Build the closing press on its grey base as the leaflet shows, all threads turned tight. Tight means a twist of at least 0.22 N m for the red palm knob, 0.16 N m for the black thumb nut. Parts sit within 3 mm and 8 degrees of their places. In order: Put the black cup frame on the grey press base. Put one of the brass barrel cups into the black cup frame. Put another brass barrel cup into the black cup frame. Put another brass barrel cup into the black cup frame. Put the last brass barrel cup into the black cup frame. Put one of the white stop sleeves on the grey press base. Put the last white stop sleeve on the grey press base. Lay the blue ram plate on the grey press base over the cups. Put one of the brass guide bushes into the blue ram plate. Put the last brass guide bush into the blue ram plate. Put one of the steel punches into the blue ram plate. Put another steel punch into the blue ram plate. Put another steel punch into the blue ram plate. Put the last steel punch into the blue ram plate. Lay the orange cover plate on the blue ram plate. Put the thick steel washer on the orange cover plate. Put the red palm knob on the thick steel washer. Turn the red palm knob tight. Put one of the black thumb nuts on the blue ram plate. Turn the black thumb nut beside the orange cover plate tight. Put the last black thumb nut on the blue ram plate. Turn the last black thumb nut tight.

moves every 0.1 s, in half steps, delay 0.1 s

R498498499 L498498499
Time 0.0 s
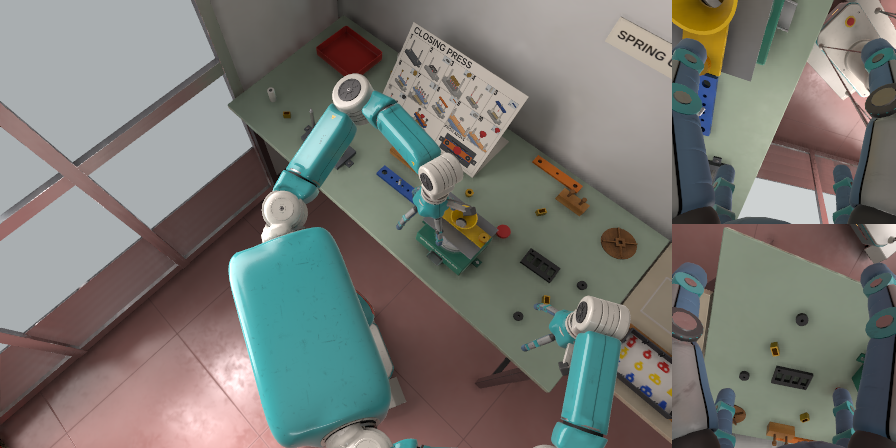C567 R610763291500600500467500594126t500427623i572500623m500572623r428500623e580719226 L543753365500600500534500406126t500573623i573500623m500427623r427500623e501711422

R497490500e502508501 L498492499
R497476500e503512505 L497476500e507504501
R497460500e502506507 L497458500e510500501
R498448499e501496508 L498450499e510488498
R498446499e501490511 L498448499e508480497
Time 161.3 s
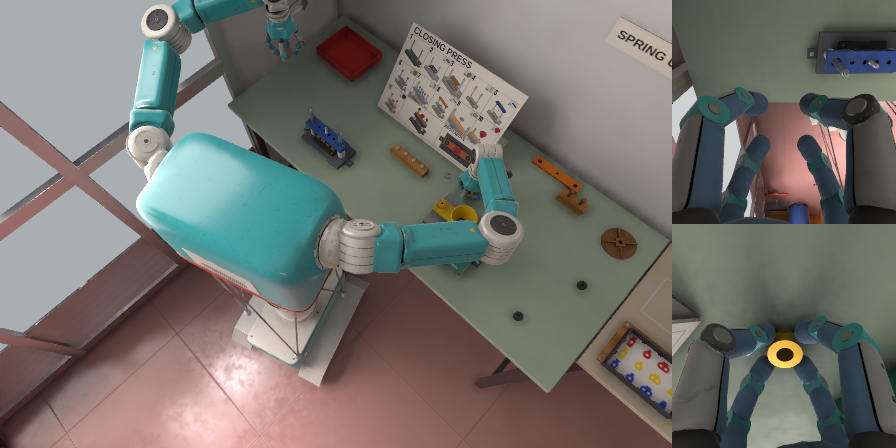C567 R588813409500600500428500430023t500483624i519500623m500519623r481500623e577735342 L451740494500600500600500499036t500525623i525500623m500475623r476500623e382700474

Rt500500499i500500499m500499499r506500499
Rt500505498i495500498m500494498r505500498
Rt500509496i490500495m500489495r509500495
R500496500t500508497i491500496m500491496r506500496
R499488498t500506497m500491496
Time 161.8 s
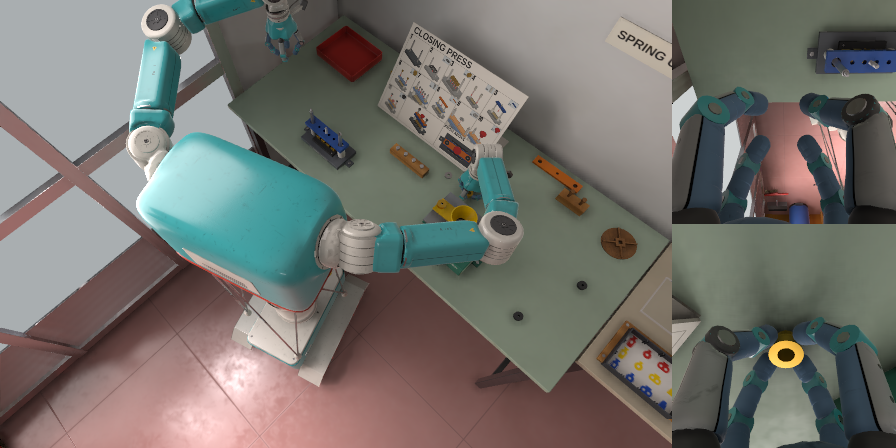C567 R588813409500600500428500430020t500484624i518500623m500518624r484500624e577735342 L451740494500600500600500499036t500525623i525500623m500475623r476500623e382700474

R499476498i492500497r506500497e504482498
R499458498r507500497
R500446500
R499462498
R499484498t500507497m500491496
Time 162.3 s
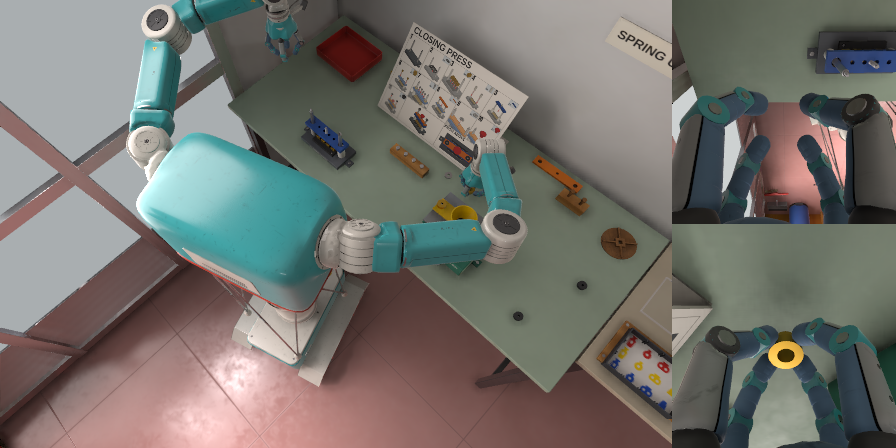C567 R588806409500600500428500430020t500485623i518500623m500518624r484500623e578730341 L451740494500600500600500499036t500525623i525500623m500475623r476500623e382700474

Ri491500496
Rm501490496r508500497
R492494502500498500500
R462482513500492500500
R429468527500484500500i490500496m501489495r508500496
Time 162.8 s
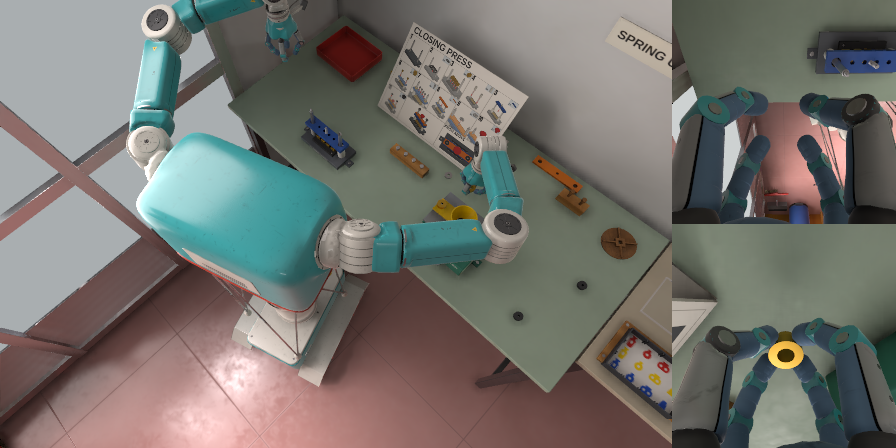C567 R587804409500600500429500430020t500485623i517500623m500518624r484500623e578730341 L451740494500600500600500499036t500525623i525500623m500475623r476500623e382700474

R411462533499480498500m501489495
R410460533499480498500t500508497m501489495r509500496
R410462533500480500500m501489495
R410462533500480500500i490500495m501489495
R410462533500480500500t500508496i489500495m501489495
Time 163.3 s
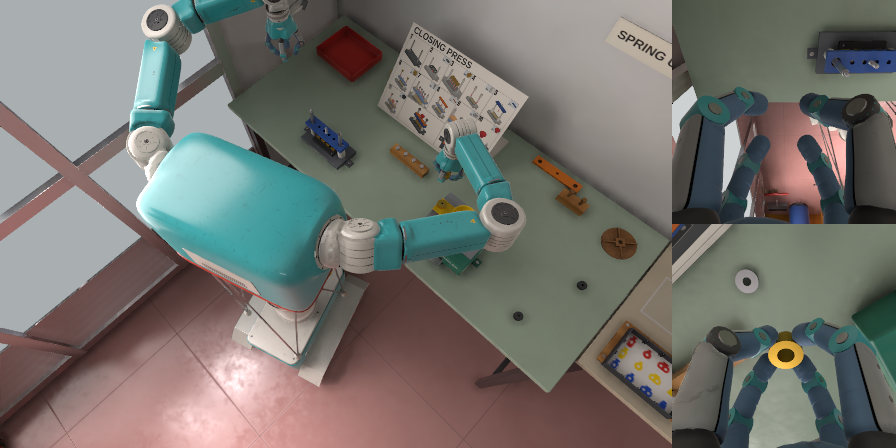C567 R566795418501600500442500419020t500485624i517500623m500518623r484500623e577729348 L451740494500600500600500499036t500525623i525500623m500475623r476500623e382700474

R410462533500480500500m501488495e486494555
R410462533500480500500e482490561
R410462533500480500500
R410462533500480500500
R410460533500480500500
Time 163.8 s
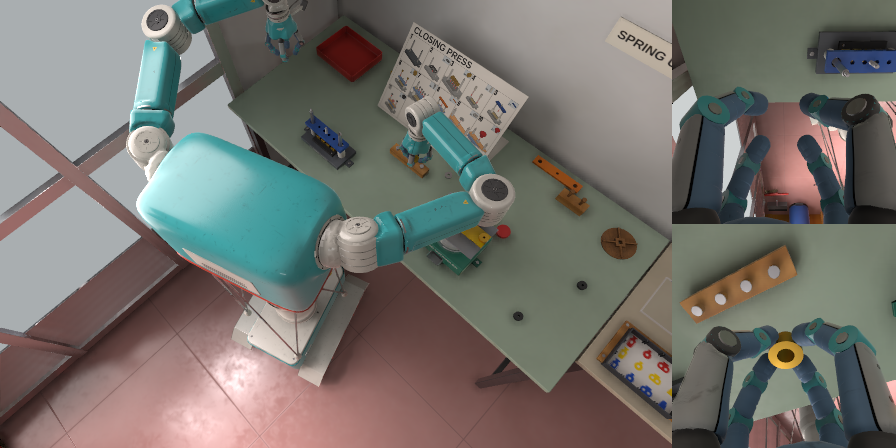C567 R541786428501600500458500409020t500485623i517500623m500518623r484500623e573727363 L451740494500600500600500499036t500525623i525500623m500475623r476500623e383700474

R410460533500480500500
R410462533500480500500
R410462533500480500500
R411462533500480500500
R410462533500480500500
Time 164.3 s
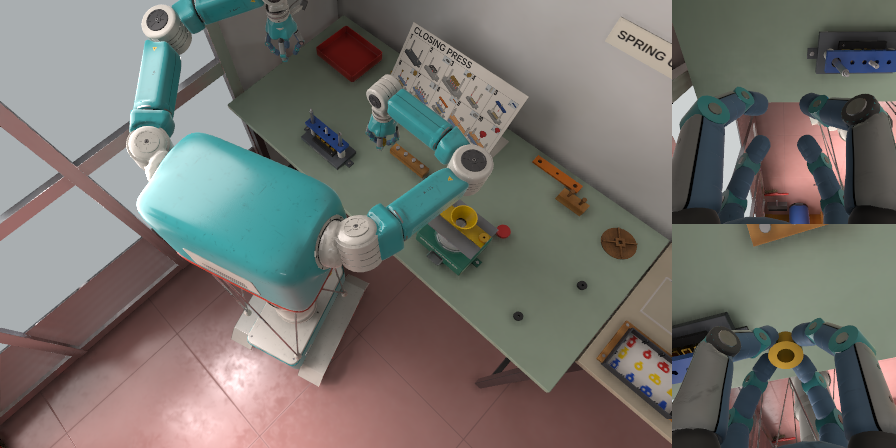C567 R517776437501600500475500403020t500485623i517500623m500518623r484500623e563725382 L451740494500600500600500499036t500525623i525500623m500475623r476500623e382700474

R410462533500480500500
R410462533500480500500
R415466531500480500500m501488495
R432488525500484500500m501488495
R455516517500490500500m501488495
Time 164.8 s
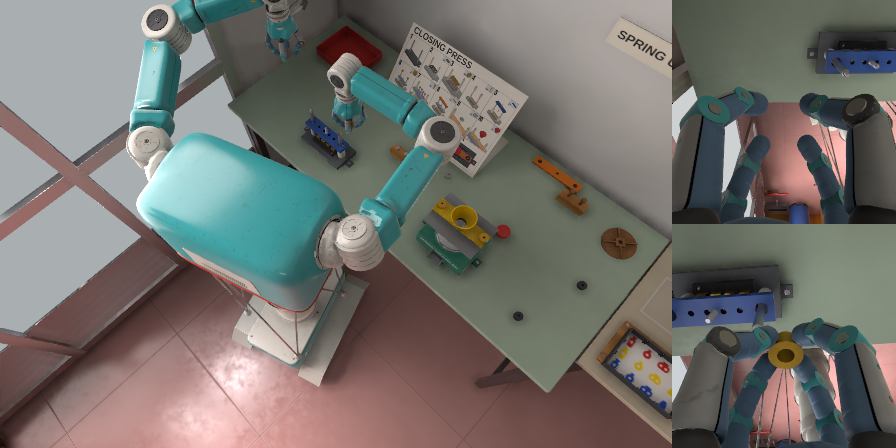C567 R493767447502600500494500400020t500485623i517500623m500518623r484500623e546721399 L451740494500600500600500499036t500525623i525500623m500475623r476500623e382700474

R479540508m501488495
R494548501m501488495
R501530497m501488495
R499508498m501488495
R499498498m501488495
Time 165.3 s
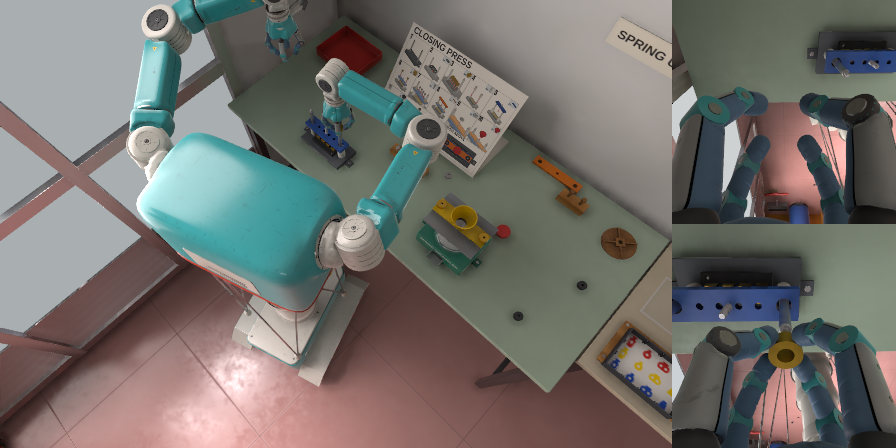C567 R488775449502600499499499400020t500485623i517500623m500518623r484500623e541725402 L451740494500600500600500499036t500525623i525500623m500475623r476500623e382700474

Rm501488495
Rm501488495
Rm502488495
R499498498m502488495
R499504498m502488495
R499508498m502488495
R499508498m502488495
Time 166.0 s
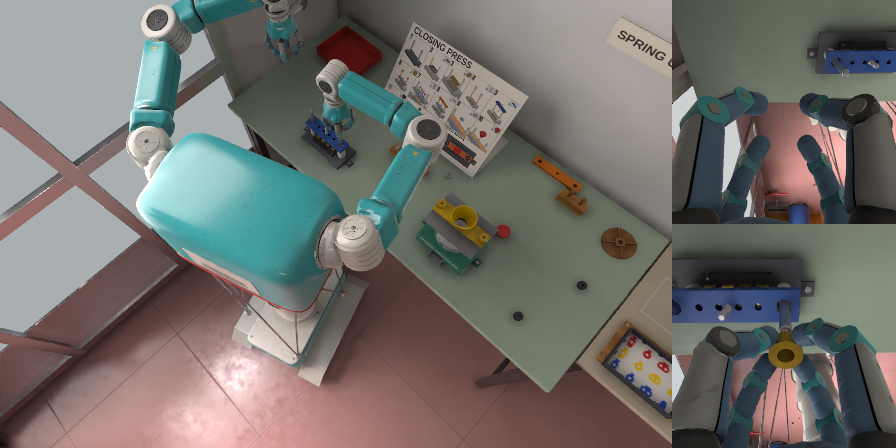C567 R488776449502600500498500400020t500485623i517500623m500518624r484500623e541726402 L451740494500600500600500499036t500525623i525500623m500475623r476500623e382700474

R499508498501500502500m502488495
R499508498m502488495
R501520497m502488495e502504499
R499540498m502488495
R500552500m502488495
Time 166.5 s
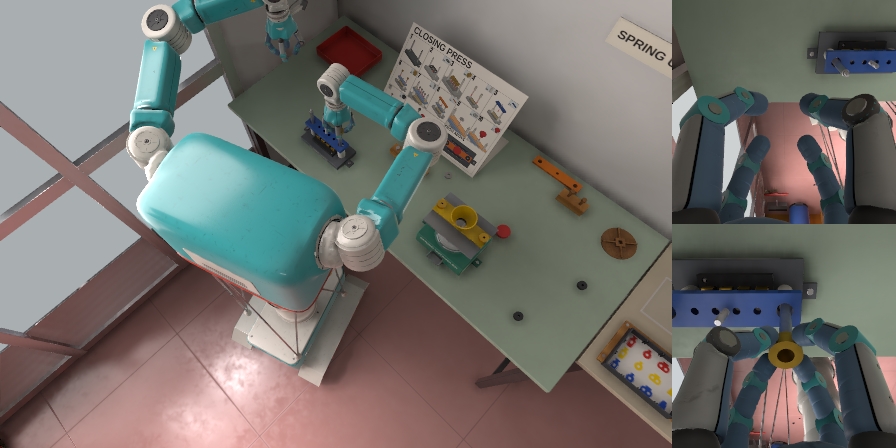C567 R488780449501600500499500400020t500485623i517500623m500518624r484500623e541727401 L451740494500600500600500499036t500525623i525500623m500475623r476500623e382700474

R499556498m502488495
R499546498m502488495
R499530498m502488495
R500514500t500504498i494500497m501494497r505500498
Rt500501500i499500500m500499500r501500500
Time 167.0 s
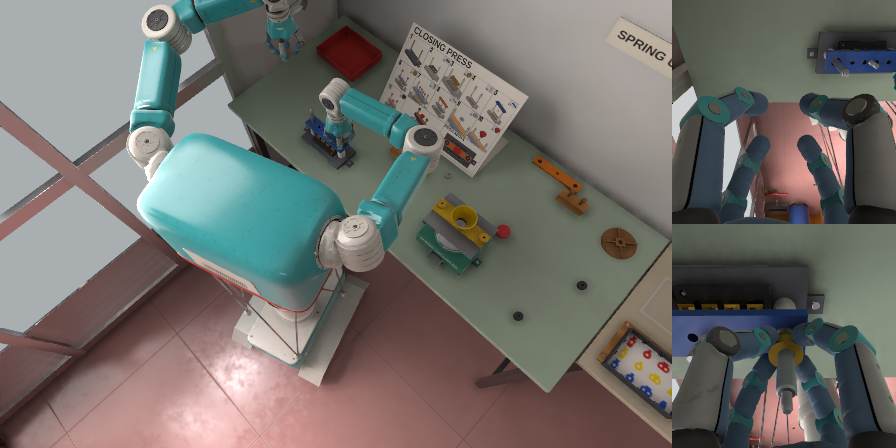C567 R488793449501600500498500400020t500485623i517500623m500518624r484500623e541734401 L451740494500600500600500499036t500525623i525500623m500475623r476500623e383700474

Rt500498500i502500500m500501500r499500500
Rt500497500i503500500m500503500r497500500
Rt500496500i504500500m500504500r496500500
Rt500496500i504500500m500504500r496500500
Rt500496500i501500500m500502500r498500500
